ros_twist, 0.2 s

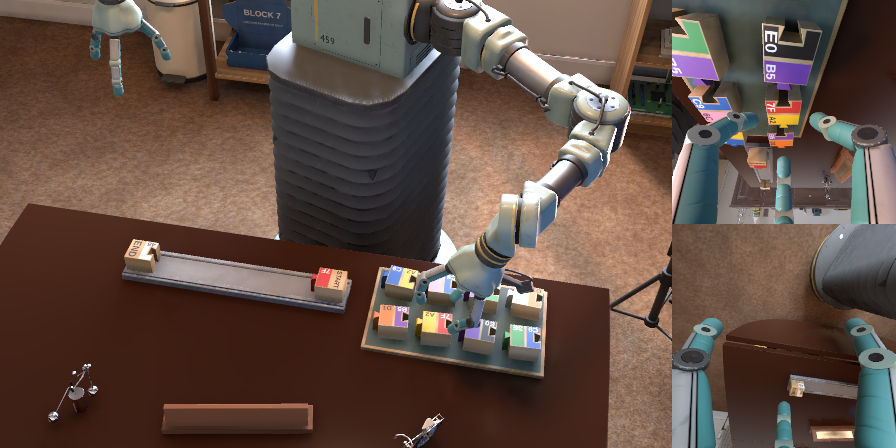R 412 -320 267, 0 0 -100, 0 100 0, 142, tips 0 -82 147, 71 41 147, -71 41 147. L 504 439 90, 16 -37 -91, 61 76 -21, 66, tips 0 41 147, 35 -20 147, -35 -20 147. Base. Camera 1451 795 1238, -62 -38 -69, -52 85 0

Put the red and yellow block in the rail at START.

right_twist: {linear: {x: 0.000, y: 0.000, z: 0.000}, angular: {x: 0.00, y: 0.00, z: 0.00}}
right_gripper: {position: 0.142}
right_thumb: {thumb_x: 0.000, thumb_y: 0.000, thumb_z: 0.000}
right_index: {index_x: 0.000, index_y: 0.000, index_z: 0.000}
right_middle: {middle_x: 0.000, middle_y: 0.000, middle_z: 0.000}
left_twist: {linear: {x: 0.000, y: 0.000, z: 0.000}, angular: {x: 0.00, y: 0.00, z: 0.00}}
left_gripper: {position: 0.067}
left_thumb: {thumb_x: 0.000, thumb_y: 0.000, thumb_z: 0.000}
left_index: {index_x: 0.000, index_y: 0.000, index_z: 0.000}
left_middle: {middle_x: 0.000, middle_y: 0.000, middle_z: 0.000}
cmd_vel: {linear: {x: 0.000, y: 0.000}, angular: {z: 0.00}}
